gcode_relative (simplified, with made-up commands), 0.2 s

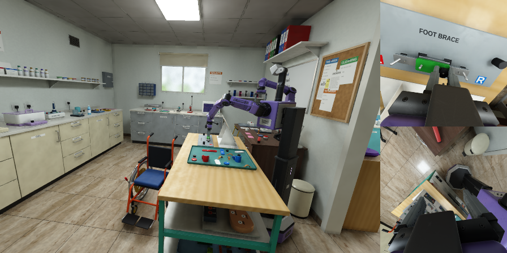R 361 -201 461, 0 0 -100, -94 -35 0, 94. L 554 374 60, 0 0 -100, 81 -58 0, 23. Base. Camera -732 1504 523, 81 -55 -22, -55 -83 5

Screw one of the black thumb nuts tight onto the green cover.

T2 G91 G1 X0.0 Y0.0 Z0.0 A0.0 B-0.1 C-24.3 S0.3
